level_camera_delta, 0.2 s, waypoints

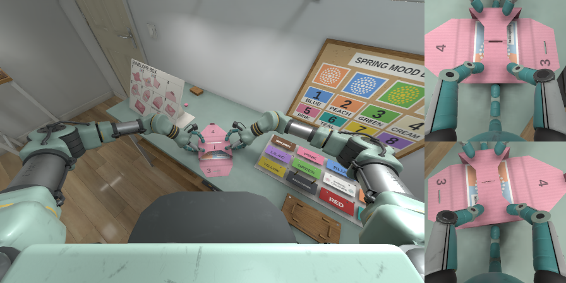R 87 579 428, -67 74 4, 43 33 84, 45, tips 0 -30 147, 26 15 147, -27 15 147. L -61 580 415, 67 74 4, 43 -34 -84, 45, tips 0 31 146, 27 -15 147, -26 -15 146. Base. Head 0 52. Camera 619, 0 79 61, 100 0 0

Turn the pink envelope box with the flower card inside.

R494502494505501500501t500499500i500501500m500500500 L502500510494487500499t500499500i499500500m500500500 B500500500 E499500
